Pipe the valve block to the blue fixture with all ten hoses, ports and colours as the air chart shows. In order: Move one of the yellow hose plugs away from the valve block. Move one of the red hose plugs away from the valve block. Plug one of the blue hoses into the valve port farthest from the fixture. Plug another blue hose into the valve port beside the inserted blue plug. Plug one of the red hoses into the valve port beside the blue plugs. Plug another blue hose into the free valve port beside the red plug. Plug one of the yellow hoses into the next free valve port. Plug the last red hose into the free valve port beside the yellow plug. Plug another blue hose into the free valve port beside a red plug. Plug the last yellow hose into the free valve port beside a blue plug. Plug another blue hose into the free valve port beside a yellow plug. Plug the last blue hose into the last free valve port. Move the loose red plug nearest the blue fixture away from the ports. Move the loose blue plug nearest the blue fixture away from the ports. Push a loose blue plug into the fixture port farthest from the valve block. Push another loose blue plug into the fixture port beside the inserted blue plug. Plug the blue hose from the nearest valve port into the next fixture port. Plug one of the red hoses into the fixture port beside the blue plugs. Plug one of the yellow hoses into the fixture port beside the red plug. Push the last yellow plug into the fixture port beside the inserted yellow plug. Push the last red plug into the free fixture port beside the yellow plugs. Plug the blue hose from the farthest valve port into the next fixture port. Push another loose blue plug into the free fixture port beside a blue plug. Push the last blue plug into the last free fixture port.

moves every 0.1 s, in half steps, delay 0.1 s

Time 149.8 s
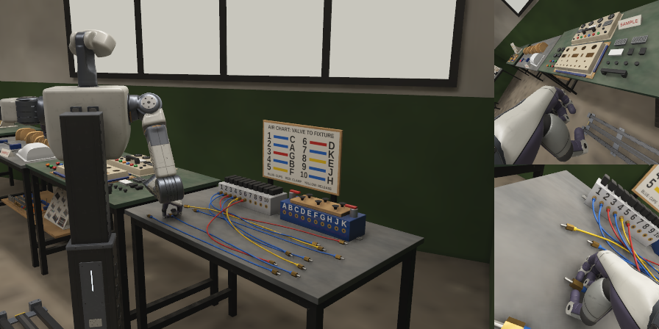C513 R410685760493599508576500566007t517530606i519560608m507543574r490540566l479539560e426622663 L267605791500600500516500401016t517475606i517432607m506456574r490460566l479461560e210551710

Rt500501500i499500500
Rt501510496i502491495m500500499r500500498l500500499
Rt502520489i504482488m500500497r500500497l500500497
Rt504526484i506476482l501500497
Ri505479484m500500497r500500497
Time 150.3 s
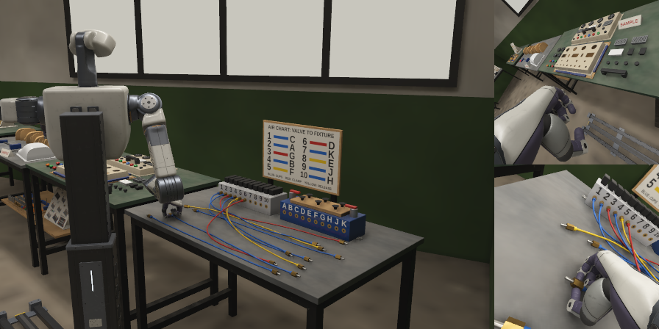C513 R410686760493599508575500566002t517533605i519557606m507543572r490540564l479539558e426622663 L267605791500600500516500401016t517475606i517432607m506456574r490460566l479461560e210551709

Rt504525485i505477485m500500497r500500497l501501497
Rm500500497
Rm500500497r500500497
Ri505477484m500500497r500500497l500500498
R502502499
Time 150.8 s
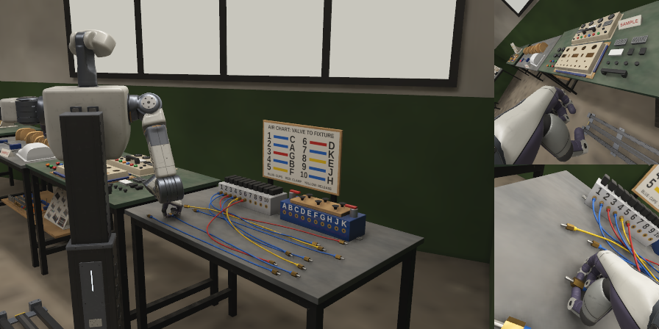C513 R410686760493599508575500566001t517535605i519557606m507543568r490540560l479540554e426622663 L267605791500600500516500401016t517475606i517432607m506456574r490460566l479461560e210551709

R502490499m500500497r500501497l500500498
R502472499499502502500
R500452500500512506500e502500501
R502442499500526508500t504525483m500501498r500501499l500501499e507504510
R518442503501538513500e508506517
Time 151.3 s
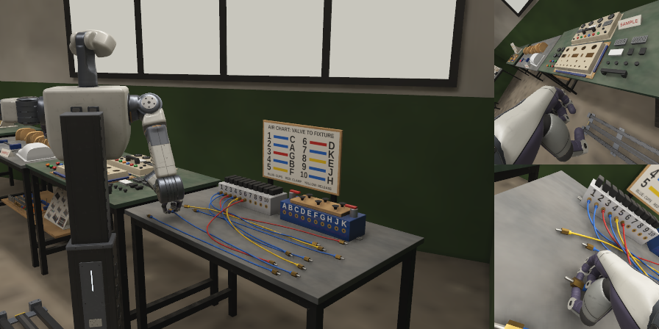C513 R410678759491599508580502561001t517535606i519557607m507543564r490541557l479540552e426622662 L268605791500600500516500401016t517475606i517432607m506456574r490460566l479461560e210551709

R540450507499546518500e512506522
R573470514498552520500r499501499l500501499e512508522
R600492520500554521500e504510522
R614502522500554521500e499512525
R617502521500554521500e498516535
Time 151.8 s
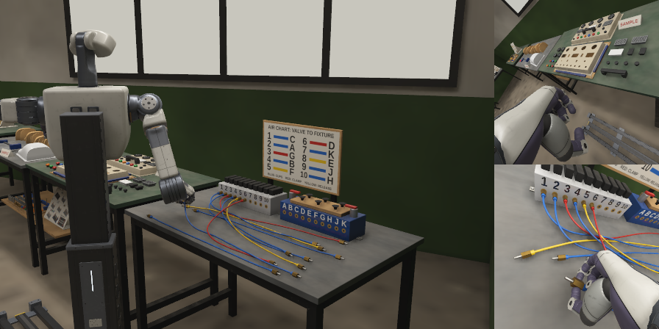C513 R427670763479597516596518520001t517535606i519557607m507544563r490542556l478541551e429624667 L268605791500600500516500401016t517475606i517432607m506456574r490460566l479461560e210552709

R615502520499554518500e500518544
R615504520499556518500e504518553
R615504520499554518500e510516561
R615504520501554519500e516514569
R615502520500556521500e522510575
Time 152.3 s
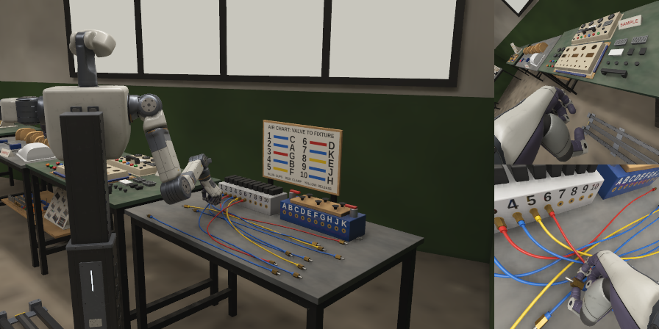C513 R458671769472592528589536472001t517535606i519557607m507544563r490542556l478542551e429628680 L268605791500600500516500401016t517475606i517432607m506456574r490460566l479461560e210551709

R613502520498554520500
R609504520499550518500
R599506524500546515500
R579518529500530508500
R559528535499514504500
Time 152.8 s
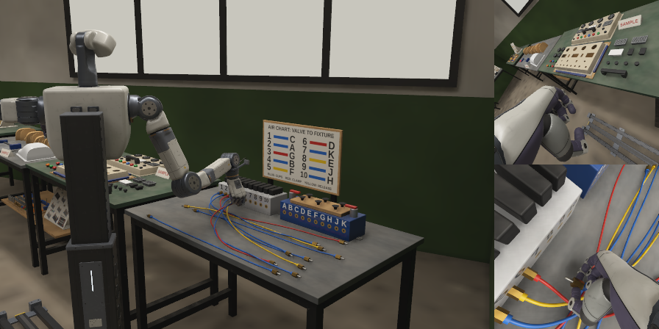C513 R486672775472587541560550437001t517535606i519557607m507544563r490542556l478542551e437628701 L268605791500600500516500401016t517475606i517432607m506456574r490460566l479461560e210551709

R542524537495504505500
R534514535492498506500
R521504522495498505500
Rt504525482m500501500r500501500
hold
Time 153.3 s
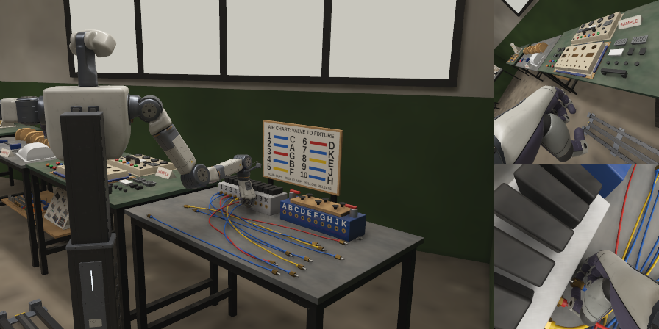C513 R495677783468587539556550434001t517535606i519557607m507544563r490542556l478542551e445624715 L268605791500600500516500401016t517475606i517432607m506456574r490460566l479461560e210551709

hold
hold
R500502500
hold
R501500502500502500500
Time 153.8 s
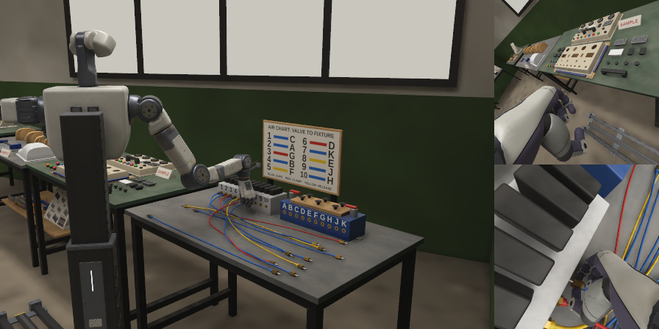C513 R495677783469587539556550434001t516535606i519557607m507545563r490543556l478542551e444624715 L268605791500600500516500401016t517475606i517432607m506456574r490460566l479461560e210551709

R505500505500508500500
R507500506500508500500
R509500507
R510500509498502499500
R509498511498504501500
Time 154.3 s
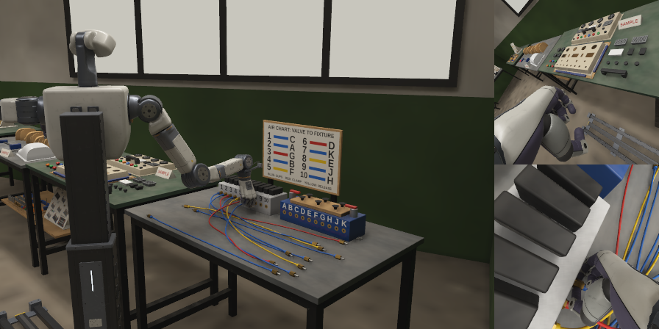C513 R497677784470587540553550432001t516535606i519557607m507545563r490543556l478542551e445623717 L268605791500600500516500401016t517475606i517432607m506456574r490460566l479461560e210551709

R507498510
hold
hold
hold
Rt506524481i505477484
R504498507505502504500
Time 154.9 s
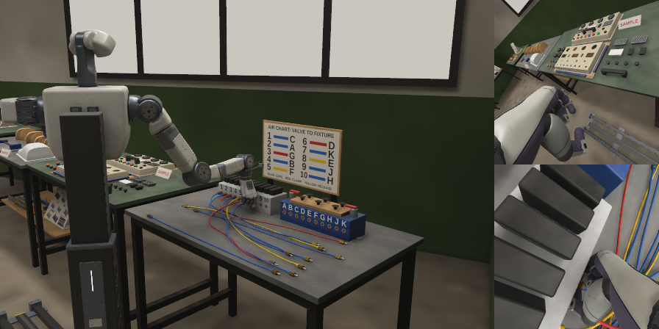C513 R497677785470587539552549430001t515535606i519558607m507545563r490543556l478542551e446622720 L267605791500600500516500401016t517475606i517432607m506456574r490460566l479461560e210551710

R507496510520506516500
R513496514535508529500
R513498512539508540500
R513496512525508530500
R513496512480506488500e515488515
